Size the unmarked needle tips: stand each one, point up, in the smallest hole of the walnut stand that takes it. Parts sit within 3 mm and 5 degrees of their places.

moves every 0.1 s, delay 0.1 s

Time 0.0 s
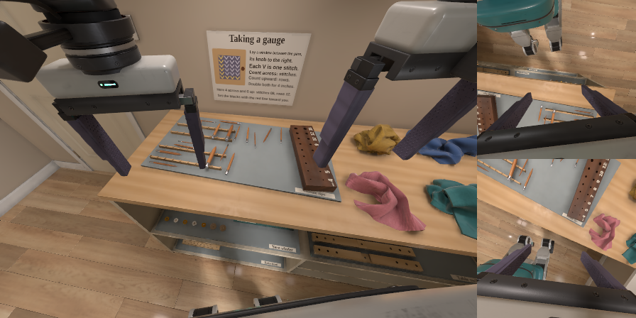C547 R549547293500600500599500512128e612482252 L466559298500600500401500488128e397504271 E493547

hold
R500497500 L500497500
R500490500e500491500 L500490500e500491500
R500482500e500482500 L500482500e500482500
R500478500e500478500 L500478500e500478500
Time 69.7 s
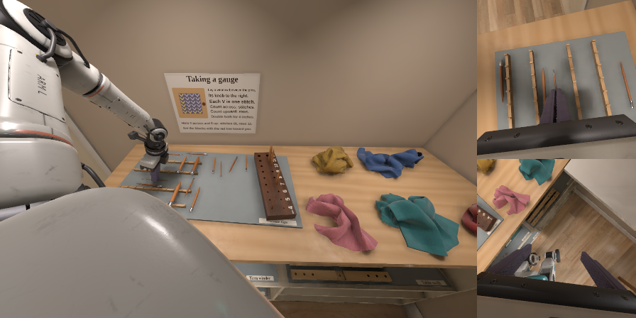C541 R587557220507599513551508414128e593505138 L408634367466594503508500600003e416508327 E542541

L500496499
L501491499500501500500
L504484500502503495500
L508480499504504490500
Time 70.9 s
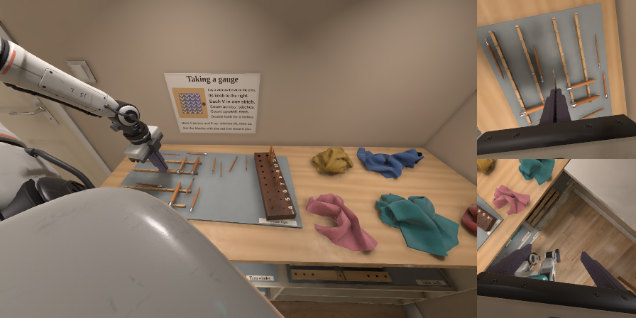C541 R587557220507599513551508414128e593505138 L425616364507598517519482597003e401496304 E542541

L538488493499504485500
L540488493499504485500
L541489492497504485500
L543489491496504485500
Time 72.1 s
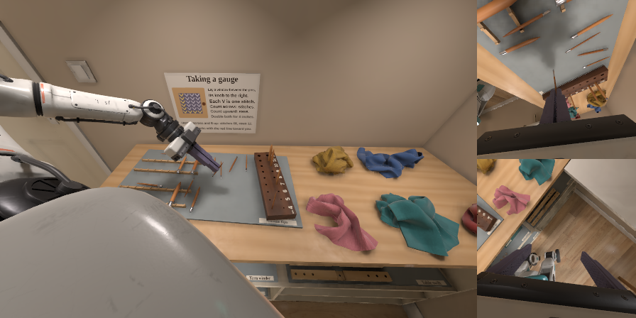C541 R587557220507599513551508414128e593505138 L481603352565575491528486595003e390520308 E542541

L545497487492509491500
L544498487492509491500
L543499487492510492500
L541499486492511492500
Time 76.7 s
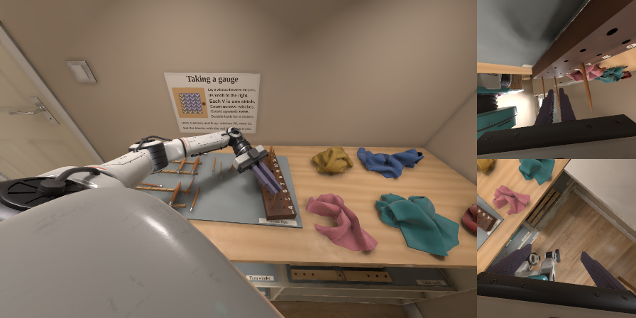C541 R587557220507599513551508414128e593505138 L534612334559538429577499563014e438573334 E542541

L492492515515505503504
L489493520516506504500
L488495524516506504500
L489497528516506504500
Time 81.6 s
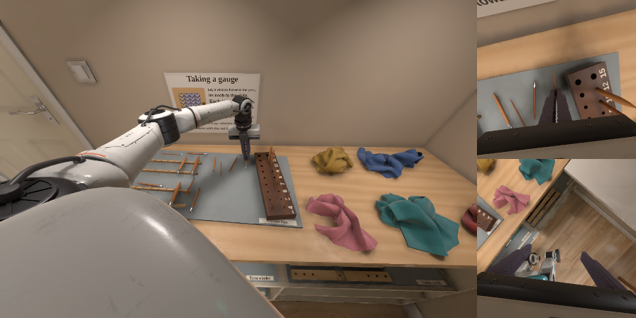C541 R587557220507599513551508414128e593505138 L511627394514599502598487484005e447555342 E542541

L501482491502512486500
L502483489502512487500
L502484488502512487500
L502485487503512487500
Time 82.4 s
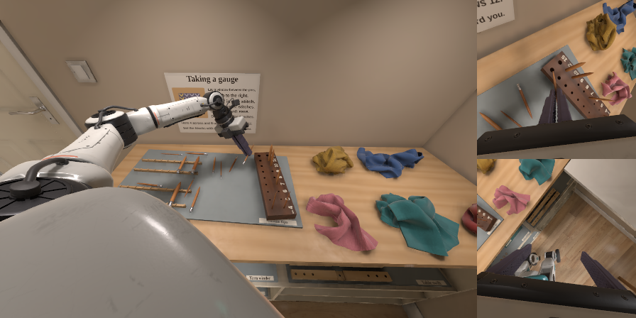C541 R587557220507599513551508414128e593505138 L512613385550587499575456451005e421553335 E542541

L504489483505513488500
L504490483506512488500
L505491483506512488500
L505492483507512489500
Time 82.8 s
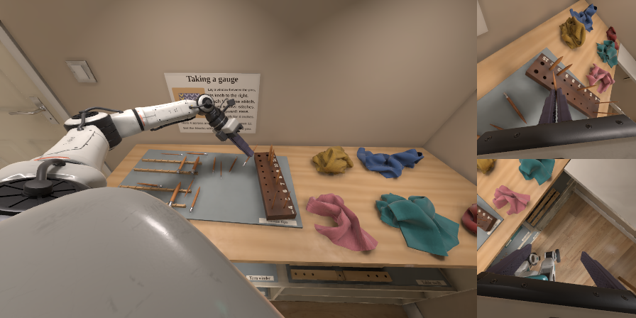C541 R587557220507599513551508414128e593505138 L514607377565575494553449433005e413552332 E542541

L505493482508512489500
L506493481508511488500
L507494482508511488500
L508495483509511488500
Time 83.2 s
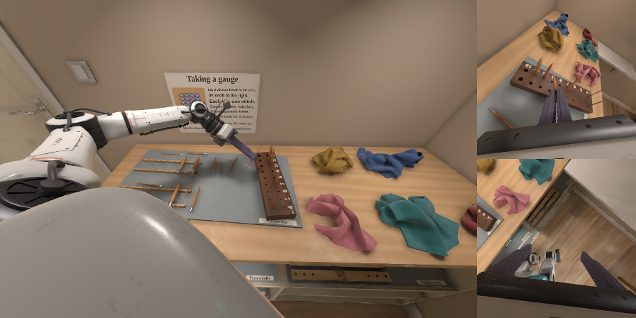C541 R587557220507599513551508414128e593505138 L516604369576564490531450419005e408551328 E542541

L509496482509510488500
L509497482509509488500
L509497482509509487500
L510498483510509487500
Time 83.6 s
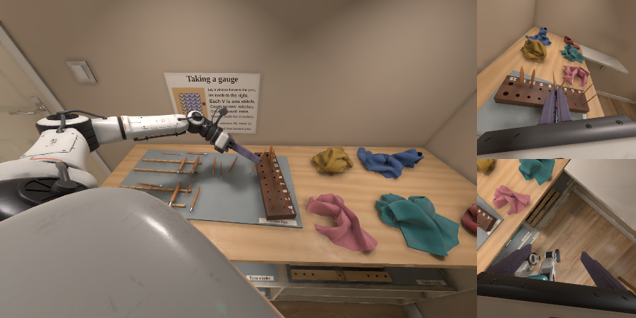C541 R587557220507599513551508414128e593505138 L520602361585551485510458410005e405551326 E542541

L511499484510508487500
L512500485509507486500
L513501485509506485500
L514502486509505485500
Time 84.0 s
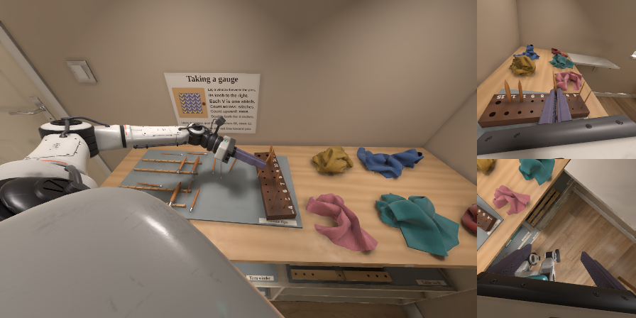C541 R587557220507599513551508414128e593505138 L525601354592535481491472404005e405554325 E542541

L514503487509505485500e507522498
L515504488509504484500
L516505489508503484500
L517505490506503485500
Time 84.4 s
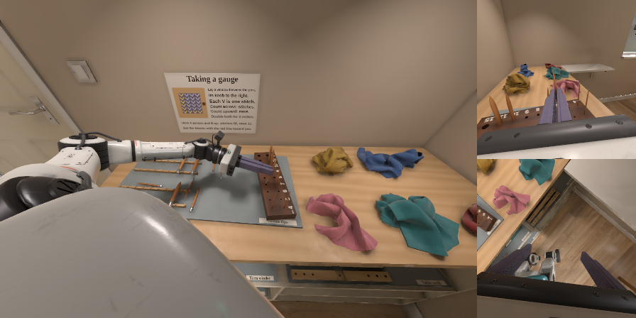C541 R587557220507599513551508414128e593505138 L531603348596516478479489403005e408565324 E542541

L517505492505502487500
L515505494503501492500
L511505496
L506504498
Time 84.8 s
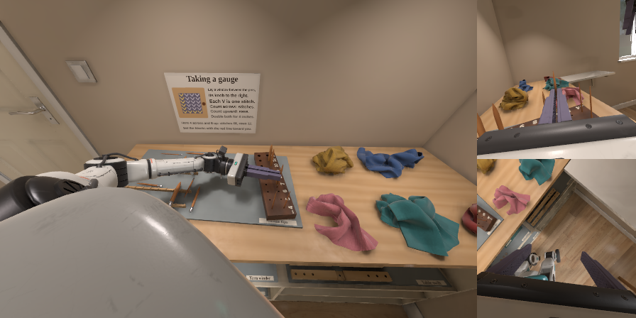C541 R587557220507599513551508414128e593505138 L538605345597500475475500403005e415578321 E542541

L501504500500500501500
hold
L500501500
hold
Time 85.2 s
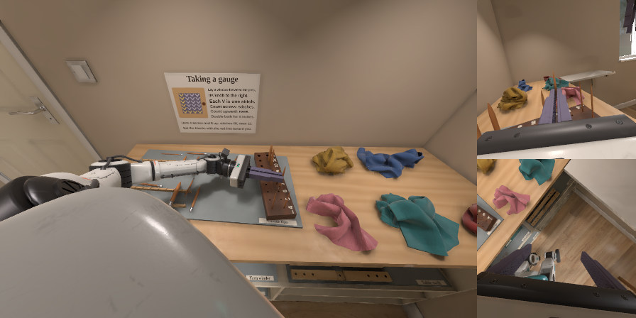C541 R587557220507599513551508414128e593505138 L540606344597500475475500403005e416579321 E542541

hold
L500504500
L500508500500500499500
L500508500
L500506501
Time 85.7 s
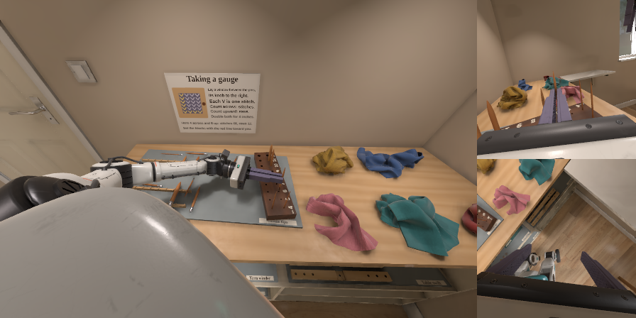C541 R587557220507599513551508414128e593505138 L540608344597500475475500403005e417581321 E542541

L500507500
L500507500
L500505500
hold
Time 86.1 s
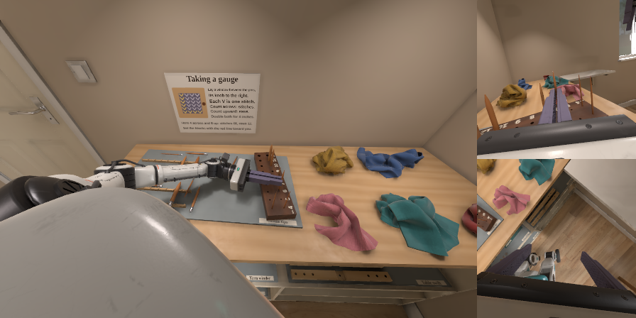C541 R587557220507599513551508414128e593505138 L540611344597499475475500403005e418582320 E542541

hold
hold
L500506500
L500512500
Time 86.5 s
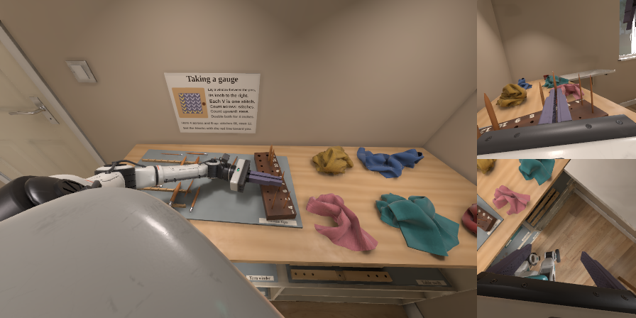C541 R587557220507599513551508414128e593505138 L540612344597499475475500403005e418583320 E542541

L500512500
L500508500500500500511
L500504500
hold
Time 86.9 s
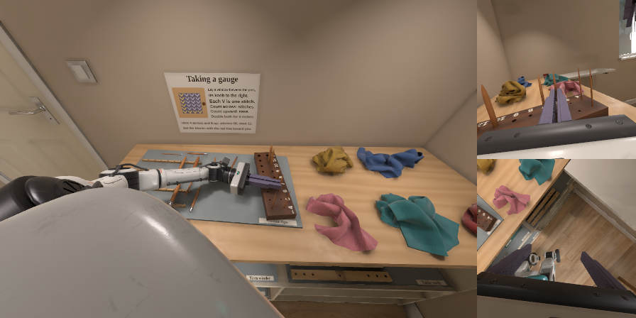C541 R587557220507599513551508414128e593505138 L540616344597499475475500403005e420585320 E542541

hold
L500500500
hold
hold
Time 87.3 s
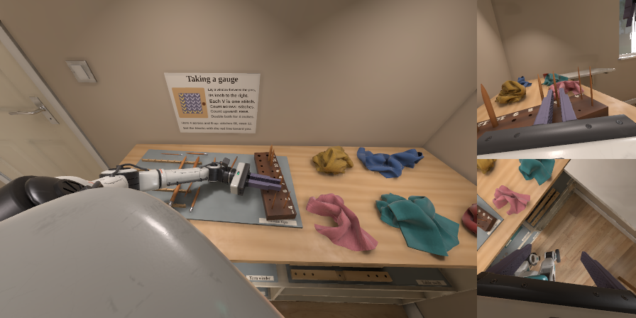C541 R587557220507599513551508414128e593505138 L540616344597499475475500403016e420585319 E542541

hold
hold
L494500502
L487500504
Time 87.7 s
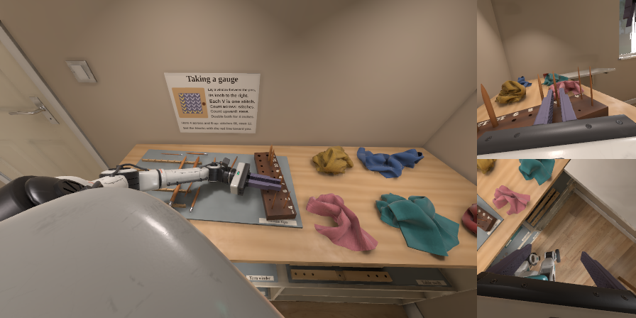C541 R587557220507599513551508414128e593505138 L540616344597499475475500403016e420585319 E542541

L480500505
L478500505
L484499504501502502500
L492498501503504505500
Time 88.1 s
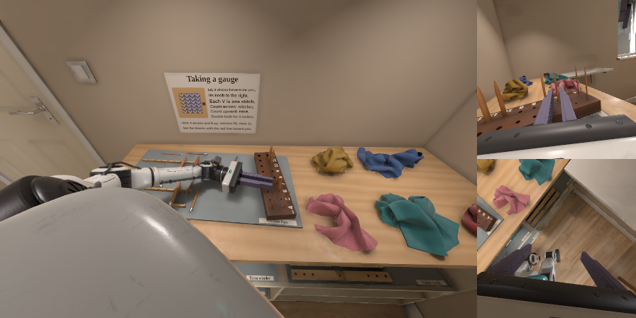C541 R587557220507599513551508414128e593505138 L531616346597500475475500403016e416583319 E542541

L492497500505506509500
L487496499506508512495
L481496500506509514500
L478497498506510515500
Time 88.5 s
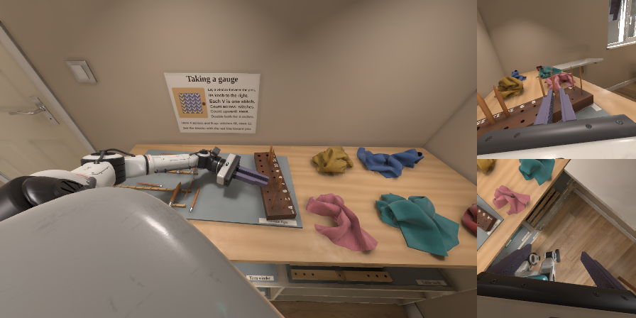C541 R587557220507599513551508414128e593505138 L526615346593516466465503406016e414575323 E542541

L475497498505510515500
L471497497504509515500
L468498497504508516500
L466498496504508516500
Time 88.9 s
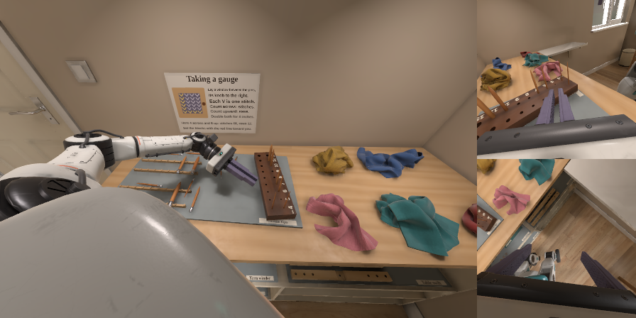C541 R587557220507599513551508414128e593505138 L514614345581539456452500412011e410563326 E542541

L463499496503508516500
L461499496503507516500
L459499495502507517500
L457500495502506517500
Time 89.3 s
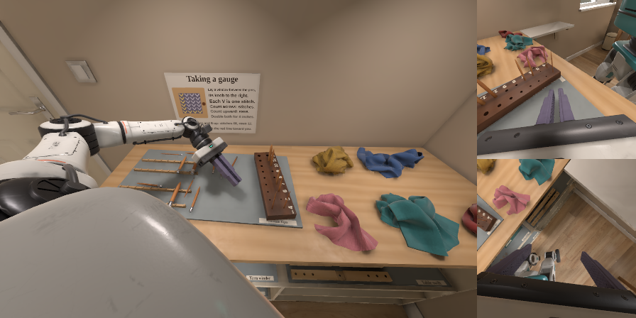C541 R587557220507599513551508414128e593505138 L498613344563560451444492418011e405553326 E542541

L456500494502505517500
L455500494502505518500
L454501494501504518500
L454502494501503518500
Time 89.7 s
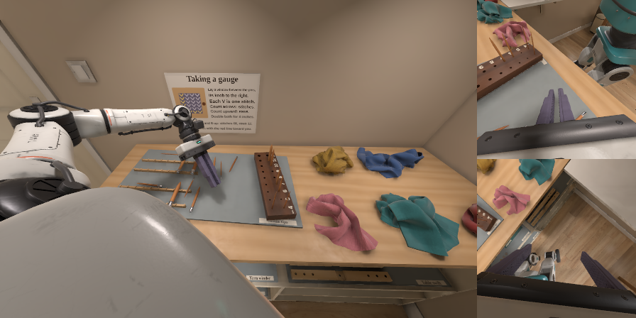C541 R587557220507599513551508414128e593505138 L478613341541575449442479421011e401544323 E542541

L453502494502502518500
L453502494502500518500
L453502493502499518500
L453503493503499518500
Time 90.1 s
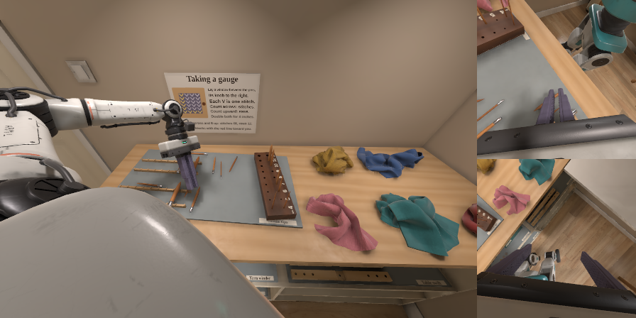C541 R587557220507599513551508414128e593505138 L457614339519585451449466421011e396536319 E542541

L455503494504498517500e491481487
L456503494505497517500
L457504495506496516500
L457504495507496516500
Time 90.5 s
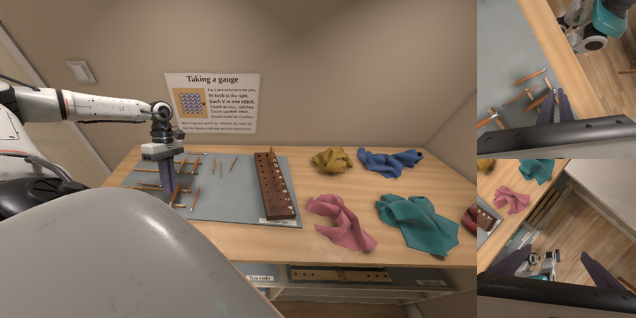C541 R587557220507599513551508414128e593505138 L437616336498591458462460417011e393527314 E542541

L459504495509496516500
L461505495510496515500
L464505495510495514500
L466505496511495513500
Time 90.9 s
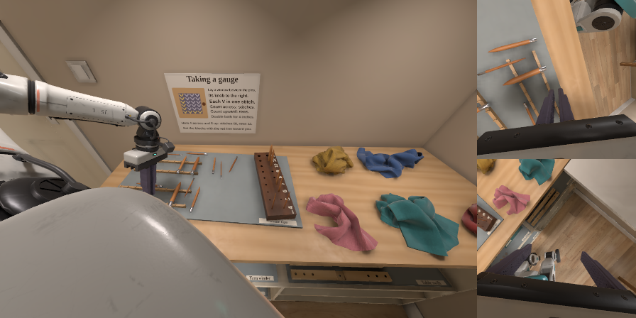C541 R587557220507599513551508414128e593505138 L419618334479593469477465409011e391517307 E542541

L469506497512496512500
L472506497513497512500
L475506497514497512500
L478506498514498511500
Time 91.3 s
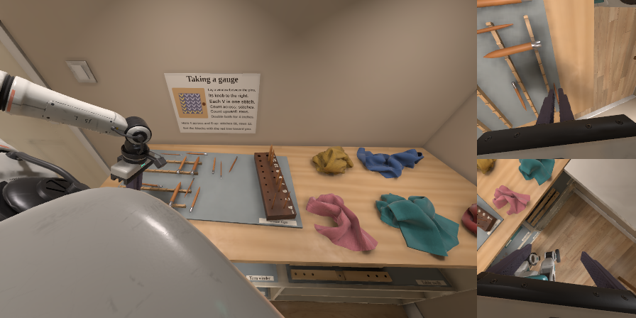C541 R587557220507599513551508414128e593505138 L406620332463592485488480403011e391509303 E542541

L483507499515498510500
L487507499514499509500
L492506499509500505500
L496505500
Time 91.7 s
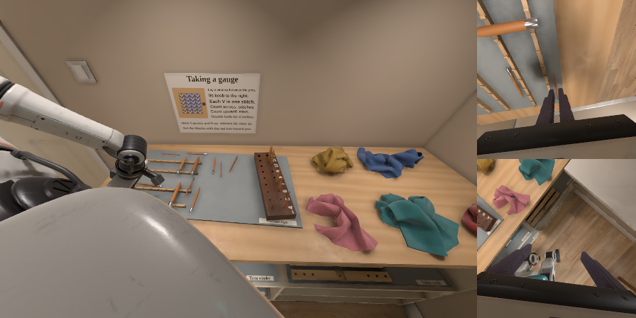C541 R587557220507599513551508414128e593505138 L399623331451587503492499400011e393506303 E542541

L497504500
L497503500
L499502500
hold
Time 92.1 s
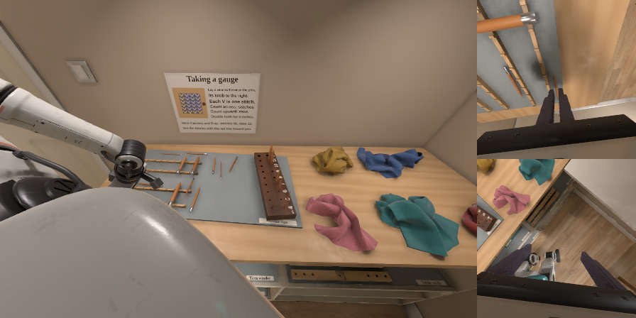C541 R587557220507599513551508414128e593505138 L398625331450587504492500400011e393507303 E542541

hold
hold
L494510501
L488519502
L488519502
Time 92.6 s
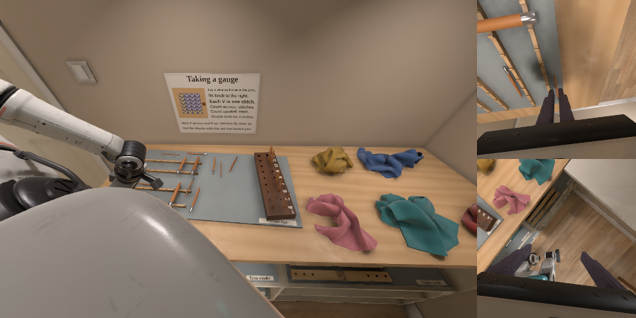C541 R587557220507599513551508414128e593505138 L397627332450587504492500400011e393508304 E542541

L491514501
L495509500
L498504501
hold
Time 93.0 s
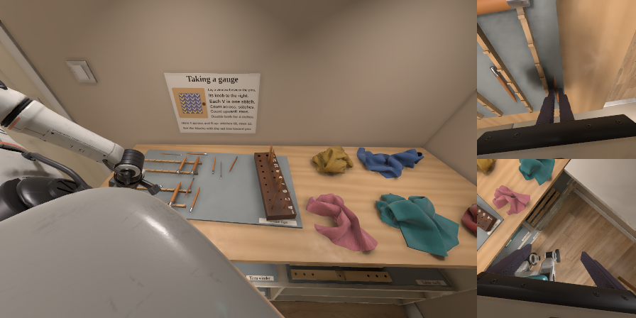C541 R587557220507599513551508414128e593505138 L393633332450587504492500400011e393512307 E542541

L500501500
L500501500500500500489
hold
hold
hold
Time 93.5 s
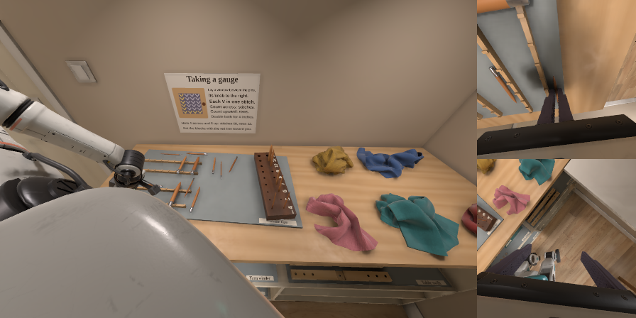C541 R587557220507599513551508414128e593505138 L393634332450587504492500400008e393512307 E542541

hold
hold
L500491500e497494492
L501479500500500499500
L505467500500496497500
